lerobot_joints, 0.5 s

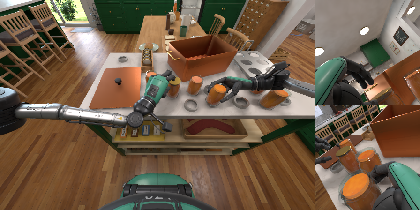R joints 83 72 -93 80 160 -66 -30, 482 -269 65, -44 75 -49, 86 50 -1, 57, tips 13 10 124, 24 82 126, 6 84 125, -10 42 56, -22 41 51. L joints 83 40 -107 124 -44 -63 111, 498 -52 116, 76 -44 -48, -42 24 -88, 28, tips 15 -25 125, 24 -68 126, 6 -68 125, -10 -40 66, -21 -39 59. Torso joints 214. Base. Head 0 43. Camera 151 0 416, 61 0 -79, 0 -100 0
{"right_j1.pos": 83.4, "right_j2.pos": 71.8, "right_j3.pos": -93.2, "right_j4.pos": 79.6, "right_j5.pos": 160.4, "right_j6.pos": -66.0, "right_j7.pos": -29.5, "right_grip.pos": 59, "right_thumb_x.pos": 13.3, "right_thumb_y.pos": 10.5, "right_thumb_z.pos": 124.4, "right_index_x.pos": 23.6, "right_index_y.pos": 81.5, "right_index_z.pos": 125.6, "right_middle_x.pos": 5.7, "right_middle_y.pos": 83.5, "right_middle_z.pos": 125.4, "right_ring_x.pos": -9.9, "right_ring_y.pos": 42.4, "right_ring_z.pos": 56.1, "right_little_x.pos": -21.7, "right_little_y.pos": 41.4, "right_little_z.pos": 51.0, "left_j1.pos": 83.5, "left_j2.pos": 39.8, "left_j3.pos": -107.4, "left_j4.pos": 124.2, "left_j5.pos": -43.7, "left_j6.pos": -63.4, "left_j7.pos": 111.5, "left_grip.pos": 29, "left_thumb_x.pos": 14.7, "left_thumb_y.pos": -25.4, "left_thumb_z.pos": 124.6, "left_index_x.pos": 23.6, "left_index_y.pos": -67.7, "left_index_z.pos": 125.8, "left_middle_x.pos": 6.4, "left_middle_y.pos": -68.3, "left_middle_z.pos": 125.4, "left_ring_x.pos": -9.6, "left_ring_y.pos": -40.3, "left_ring_z.pos": 65.8, "left_little_x.pos": -21.1, "left_little_y.pos": -38.9, "left_little_z.pos": 59.5, "t1.pos": 214.3, "forward.pos": 0.0, "left.pos": 0.0, "turn_left.pos": 0.0, "pan.pos": 0.1, "tilt.pos": 43.1}

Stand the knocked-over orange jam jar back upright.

{"right_j1.pos": 77.3, "right_j2.pos": 70.9, "right_j3.pos": -87.6, "right_j4.pos": 78.5, "right_j5.pos": 158.7, "right_j6.pos": -66.0, "right_j7.pos": -30.1, "right_grip.pos": 44, "right_thumb_x.pos": 18.3, "right_thumb_y.pos": 47.4, "right_thumb_z.pos": 116.4, "right_index_x.pos": 21.6, "right_index_y.pos": 62.5, "right_index_z.pos": 122.6, "right_middle_x.pos": 6.7, "right_middle_y.pos": 64.5, "right_middle_z.pos": 121.4, "right_ring_x.pos": -10.0, "right_ring_y.pos": 42.7, "right_ring_z.pos": 56.0, "right_little_x.pos": -21.4, "right_little_y.pos": 41.4, "right_little_z.pos": 51.0, "left_j1.pos": 83.5, "left_j2.pos": 39.9, "left_j3.pos": -107.4, "left_j4.pos": 124.3, "left_j5.pos": -43.7, "left_j6.pos": -63.4, "left_j7.pos": 111.4, "left_grip.pos": 29, "left_thumb_x.pos": 14.8, "left_thumb_y.pos": -25.9, "left_thumb_z.pos": 124.6, "left_index_x.pos": 23.6, "left_index_y.pos": -67.2, "left_index_z.pos": 125.7, "left_middle_x.pos": 6.4, "left_middle_y.pos": -67.7, "left_middle_z.pos": 125.3, "left_ring_x.pos": -9.6, "left_ring_y.pos": -40.2, "left_ring_z.pos": 65.3, "left_little_x.pos": -20.9, "left_little_y.pos": -38.9, "left_little_z.pos": 59.8, "t1.pos": 214.1, "forward.pos": -0.1, "left.pos": 0.0, "turn_left.pos": 0.0, "pan.pos": 0.1, "tilt.pos": 43.1}
